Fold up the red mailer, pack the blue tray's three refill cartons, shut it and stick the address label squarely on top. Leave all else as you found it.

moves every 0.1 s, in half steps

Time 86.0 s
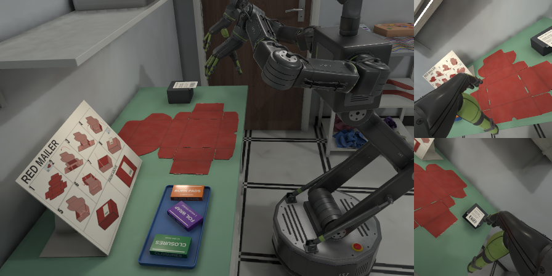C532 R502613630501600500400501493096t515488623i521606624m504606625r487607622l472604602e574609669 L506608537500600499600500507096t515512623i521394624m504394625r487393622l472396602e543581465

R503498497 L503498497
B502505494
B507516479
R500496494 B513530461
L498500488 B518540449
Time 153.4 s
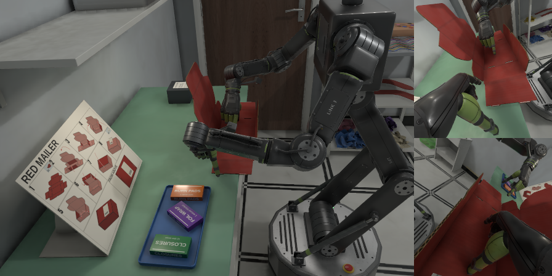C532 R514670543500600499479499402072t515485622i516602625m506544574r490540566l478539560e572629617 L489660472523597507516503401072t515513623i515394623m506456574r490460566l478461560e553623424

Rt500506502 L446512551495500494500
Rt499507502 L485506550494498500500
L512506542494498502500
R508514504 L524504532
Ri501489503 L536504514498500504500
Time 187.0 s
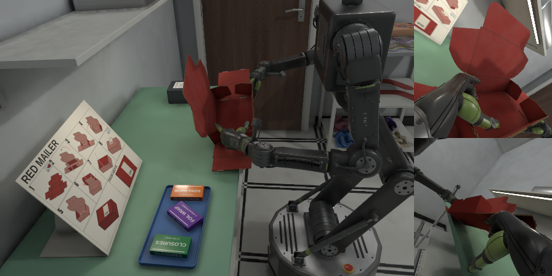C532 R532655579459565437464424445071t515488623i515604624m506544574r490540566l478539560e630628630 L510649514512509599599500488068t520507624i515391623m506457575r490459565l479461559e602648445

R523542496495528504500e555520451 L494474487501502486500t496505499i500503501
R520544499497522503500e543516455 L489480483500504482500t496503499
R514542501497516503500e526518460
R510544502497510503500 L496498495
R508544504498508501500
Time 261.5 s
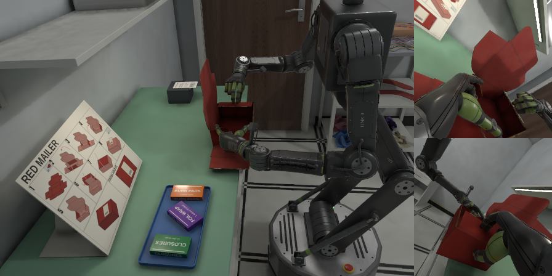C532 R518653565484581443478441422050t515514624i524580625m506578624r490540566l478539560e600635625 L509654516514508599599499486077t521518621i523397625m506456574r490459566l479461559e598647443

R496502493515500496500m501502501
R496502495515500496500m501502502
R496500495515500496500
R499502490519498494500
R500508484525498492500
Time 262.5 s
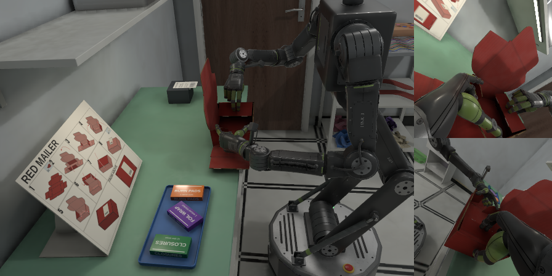C532 R518656561495597478476477406051t515514624i524579625m506581626r490540566l478539560e588628629 L509654516514508599599499486077t521518621i523397625m506456574r490459566l479461559e598647443

R498516491529496494500
R498516491529496494500
R499518493529496494500m500498500
R499518493528494492500
R498518494526496494500
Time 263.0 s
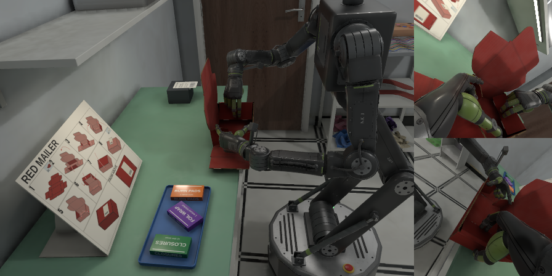C532 R519661560501600507480507402050t515514624i524579625m506580625r490540566l478539560e578627625 L509654515514508599599499486076t521518621i523397625m506456574r490459566l479461559e598647443

R497512497517498496500m501498500
hold
hold
hold
R500498503t500512500i500488500m500499500
R501498504498500501500
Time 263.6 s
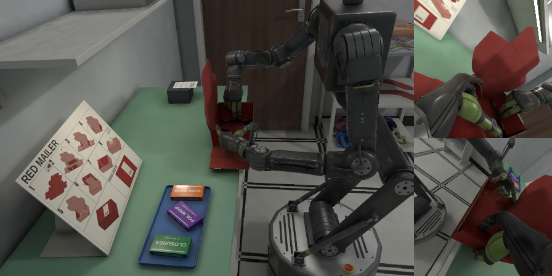C532 R519662561502599512481512403047t515516624i524577626m507579626r490540566l478539560e576626624 L509654515514508599599499486076t521518621i523397625m506456574r490459566l479461559e598647443

R501498504t500504500i499499500m499497500
R501498504497498500500t501506499i499502499m499496499r500500498l500500498
R500498506t501511498i499496499m500491499r500500497
R501500507i499493499l501500497
R501498507498500501500t501509498i499492499m500493498r500501498
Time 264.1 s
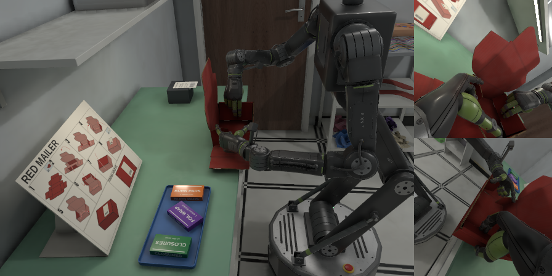C532 R519662563502599510482510402033t515524624i523572625m506573625r490540563l478539557e577626626 L509654516514508599599499486076t521518621i523397625m506456574r490459566l479461559e598647443

R501498504t501510498i500493499m500493498r500501498
R501498504497502500500t501510498i500493499r500501498l500501499
R501498504t501511498i500493499m500495499l500501498
R501498504t502512497i499493498m499495499r500500498
Rt502512497i499493498m499494499
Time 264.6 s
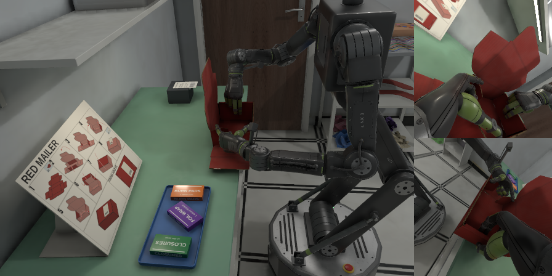C532 R520662564501600508481508402021t514530623i524566625m506567624r490541561l479540555e579625627 L509654515514508599599499486076t521518621i523397625m506456574r490459566l479461559e598647443

R499498498t502512497i499492498m500494499l500500499
Rt502513496m500494499r500501498
Rt502513496l500501498
Rt502509498i500497500m500497500r500501498
Rt501505499i500499500m500499500r500501498l500501498
R499500496t501503499i500500501m500500501
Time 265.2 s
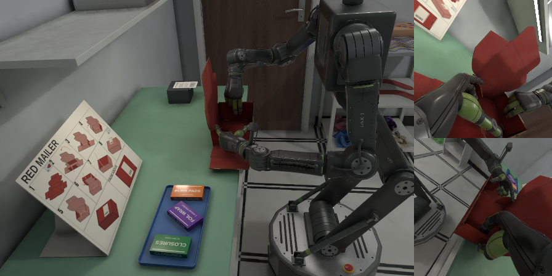C532 R520662564502600508481508402017t515531623i523563624m506564624r490542557l478542552e579625627 L509654515514508599599499486076t521518621i523397625m506456574r490459566l479461559e598647443

Rt501501500i500501500m500501500
Rt501500500i500501500r500499501l501499501
Rt501500500m500501500r500499503l501499503
Ri500501500r500499504l501499503
Rt501500500m500501500r500499504l500499503
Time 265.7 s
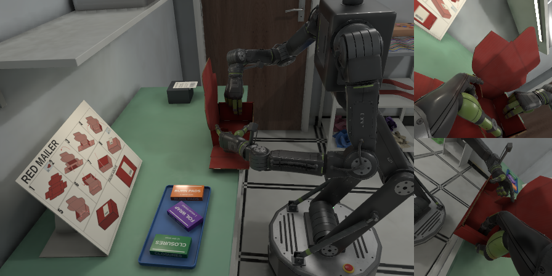C532 R520662564501600508481508402022t515528624i523565625m506566625r490542560l479541554e579626627 L509654515514508599599499486076t521518621i523397625m506456574r490459566l479461559e598647443

Rl500499503
Rr500499502
Rt500503499i500498500m500499500r500500502
R498500501t501513497i500494499m500495499r500500501
R498500504t502523493i499488497m500489497r500501498l500500498
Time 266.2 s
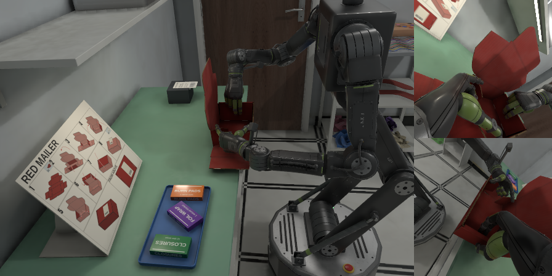C532 R520662564502600508481508402021t515529624i524565625m506566625r490541563l479540557e579625627 L509654515514508599599499486076t521518621i523397625m506456574r490459566l479461559e598647442

R500500506t503530488i498485495m499486495
Rt503527489r499500497l501501498
Rt503527488i498485495m499486494r499500497l501501498
R498498501t503526489l501501498
Ri498487496r500501497l500501498
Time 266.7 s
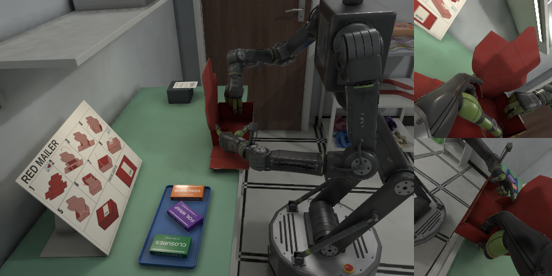C532 R520662565502600508481508402011t515534623i524560624m505561624r490542559l479541553e579625627 L509654515514508599599499486076t521518621i523397625m506456574r490459566l479461559e598647442

Rm500490496l500501498
Rt503527489i498488496m500489496r500501498
hold
hold
Rt503526488i498490496m500491496r500500499
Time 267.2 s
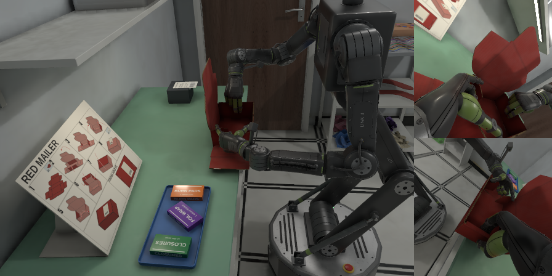C532 R520662565501600509481509402005t515537623i523556624m506557623r490543556l478542551e579625627 L509654516514508599599499486077t521518621i523397625m506456574r490459566l479461559e598647442

hold
hold
R499498496493500501500
R499496498488500502500
R499494498486500502500m499493497
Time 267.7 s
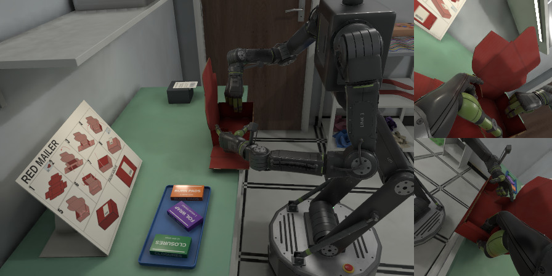C532 R520661565501600506481506402004t515537623i522556623m506557623r490543556l478542551e580625628 L509654516514508599599499486077t521518621i523397625m506456574r490459566l479461559e598647442

R499494498484500503500
R499496498484502503500i499492497
R499496498486502502500t502527487
R499496498
hold
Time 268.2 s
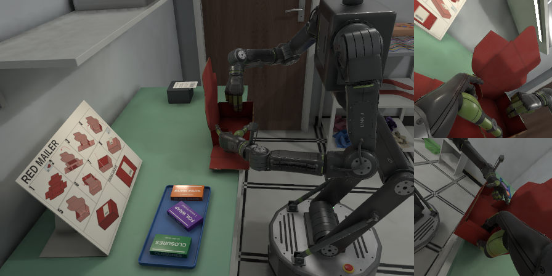C532 R520661565498600494482494402004t515537623i523555623m506556623r490544556l478542551e584626629 L509654515514508599599499486077t521518621i523397625m506456574r490459566l479461559e598647442

R497496497497502500500
hold
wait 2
R497502497500500497500t501521491i500495498m500496498
R497510497506500498500t501517493i500498499m500498499
R497514497509502498500t500515495i500499500m500499500
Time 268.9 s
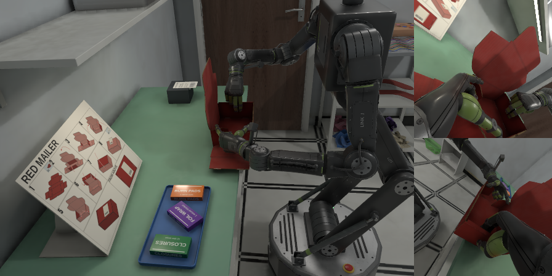C532 R520661565499600496482496402005t515537623i523556624m506557624r490544556l478542551e584626629 L509654516514508599599499486077t522518621i523397625m506456574r490459566l479461559e598647443

R499516496510502497500t500512496i500499500m500500499
R499522496507500496500t499511497i500499500
R497528497505500496500t499510497i500500499m499500500
R499530498t501509497i499499499m500499500
R500532500t502509497
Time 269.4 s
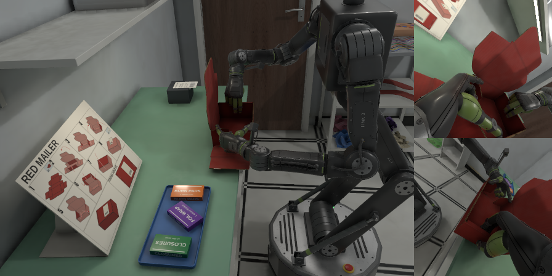C532 R519662565498600501481501402007t514535624i523556623m506557623r490543554l478542551e582626628 L509654515514508599599499486076t522518621i522397625m506456574r490459566l479461559e598647443

R501534502
R501536502t501509497
R503538503
Ri500501500
R494502500500500500500 L494502500500500500500
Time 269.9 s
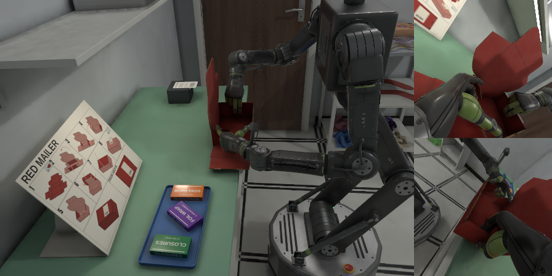C532 R519663564496600501482501402008t515533624i522556623m506557623r490543553l478542551e582626628 L509654515514508599599498486076t522518621i522397625m506456574r490459566l479461559e598647443

hold
Ri500499501 Lt498502500
R502504499l500500499 Lt500503499
hold
Rt501510498m500498500 Li497499499
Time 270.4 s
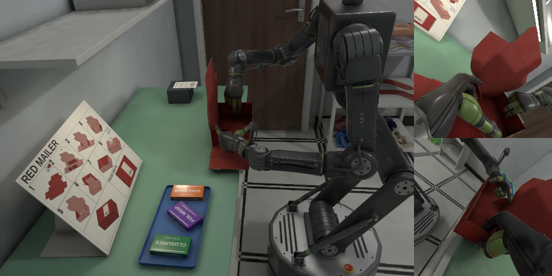C532 R518662565495600501482501402007t515535623i522556624m506557623r490543555l478542551e583626628 L509653515514508599599500486079t520521620i519396624m506456574r490459566l479461559e598647443

Ri500499499
Ri500498499
R503506500500500494500 Li497497499
R504508499t501510497
R506512500502502493500 Li497498499
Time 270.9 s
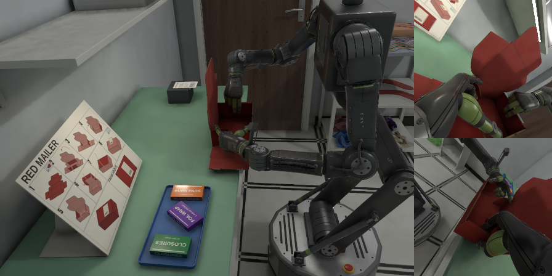C532 R518662565496600501482501402006t515535624i523556624m506557624r490544555l478542550e582626628 L509653515514508599599500486080t520521620i519396624m506456574r490459566l479461559e598647443

R507514502501502492500i500499500 Li497499499
R507518502501500492500
R508524504
R508526504
hold
hold
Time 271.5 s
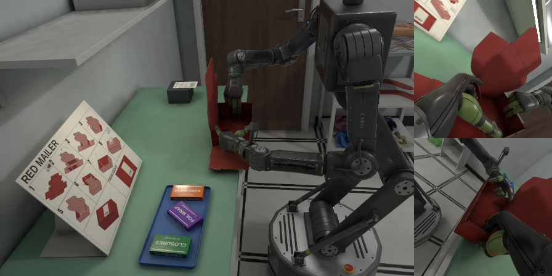C532 R518662565498600502482501402006t515535624i523555624m506556624r490543554l478542550e582626628 L509653515514508599599500486079t520520620i519397624m506456574r490459566l479461559e598647443

R508528504 L499470496t500501500i498499500
R508530504 L497438487498502501500i499500500
R508532504 L498444457485508513500t500499500i502499500
R508534504 L498472426471516522500t497496502i500496499
L500484411464520525500t496494502i498497499
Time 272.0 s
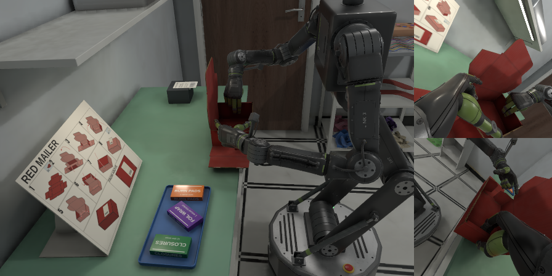C532 R518663565497600502482501402006t515534624i523555624m506556624r490543553l478542550e582626628 L509644506519520596598506480079t520520620i519394624m506456574r490459566l479461559e595643432

L500486413464520525500t496494503i497500500
L500488429471518522500
L500492448477514517500t499497501i499501500
L500496466483508511500
L499496477490506506500t499499500
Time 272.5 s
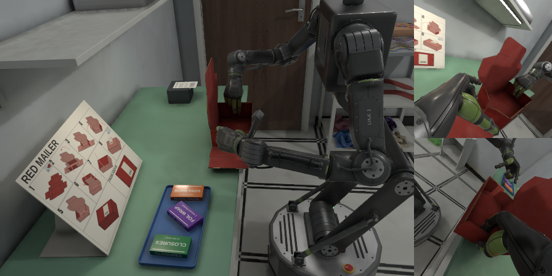C532 R518663564497600502482501402006t515534624i523555624m506556624r490543553l478542550e582626628 L510643489525546585592516464073t516513623i516395624m506456574r490459566l479461559e591634419

L498498488495504504500
hold
hold
hold
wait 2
L497500505
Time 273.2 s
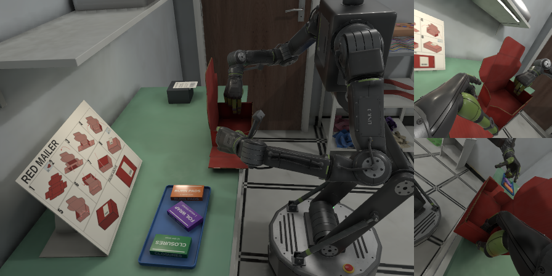C532 R518663564497600502482501402006t515534624i523555624m506556624r490543553l478542550e582626628 L510643487525549583591518462072t515512623i516394623m506456574r490459566l479461559e591633418

hold
L498500504
hold
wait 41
R510534505 L503500485483516504500
R510536505 L507500468465532509500
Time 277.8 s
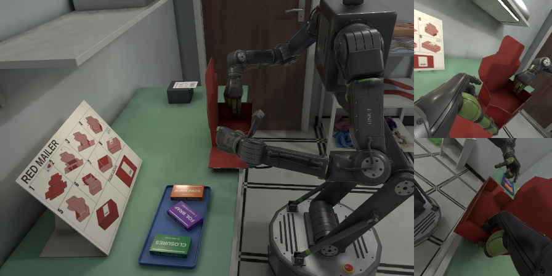C532 R518663564497600502482501402006t515534624i523555624m506556624r490543553l478542550e582626628 L511643486528553580589517457072t515512623i516394623m506456574r490459566l479461559e589632416

R510538505 L507502462459538511500
L511508470462540514500
R510540505 L512510477465542517500
L511514482466542518500
L512516490468542522500
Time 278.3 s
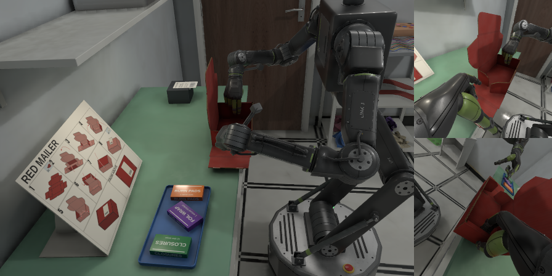C532 R518663564496600502482501402007t515533624i523555624m506555624r490543552l478542550e582626628 L514647476541580543565507424072t515512623i516394623m506456574r490459566l479461559e577622409

R511540507 L513520497474542525500
L511522504479544525500
L512526511482548526500
L510528518486548527500
L511532522489544530500
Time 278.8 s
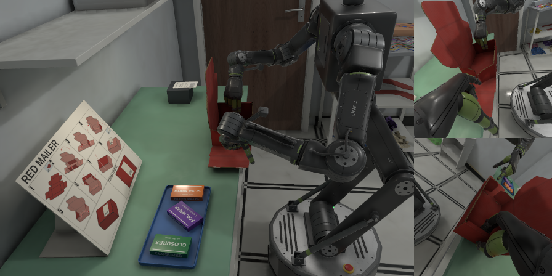C532 R518663564496600502482501402007t515533624i523555624m506555624r490543552l478542550e582626628 L518654475531595511526502404072t515512623i516394623m506456574r490459566l479461559e570621411

L512534524491532539500
L514534525493520548500
L514528522496510554500
L508522522499504551500
L492514528502500530500
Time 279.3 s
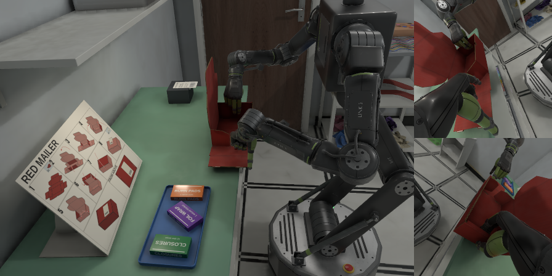C532 R518663564496600502482501402007t515533624i523555624m506555624r490543552l478542550e582626628 L520662480493600502508503400072t515512623i516394623m506456574r490459566l479461559e580623409

L475508532505500503500
R510540505 L471504540507500489500
L475502545505500485500t499498501
L482500547503502485500t499497501
L488500539502502487500t498497501
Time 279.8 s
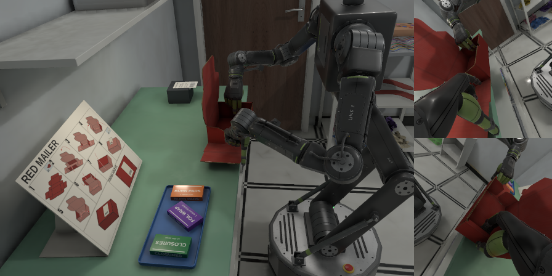C532 R518664565497600503482502402007t515533625i523555624m506555623r490543552l478542550e582626628 L515664491494600506508507401073t516513623i516395624m506456574r490459566l479461559e572629417

L494500521
L500500506500500497500
hold
hold
R498500501500500500500 L498500501t500501500
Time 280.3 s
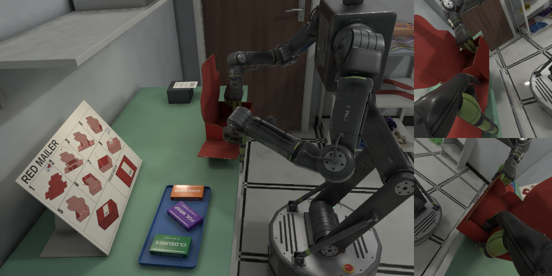C532 R519664565497600503482503402008t515532625i523555624m506555623r490543552l478542550e582626628 L514663493497600507508507401071t515511623i515395623m506456574r490459566l479461559e570630419

hold
hold
Ri500498499 Li500501500
Li500502500
Li500503501
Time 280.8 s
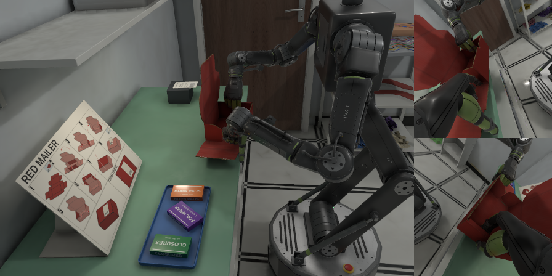C532 R518664565496600504482503402006t516534624i523556624m506555623r490543554l478542550e582626628 L514664493498600507508507401071t515512623i515397624m506456574r490459566l479461559e570630419

Li500503501
Li500504501
Li501505501
Li501504501
Li501504501
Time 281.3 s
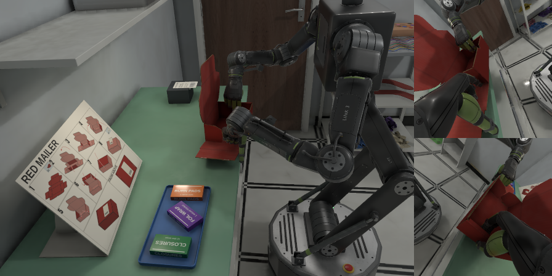C532 R518664565496600504482503402006t516534624i523555624m506555623r490543554l478542550e582626628 L514664493497600507508507401068t515512623i516402625m506456574r490459566l479461559e570630419

Li500504501
Li500504501
hold
Li500503501
hold
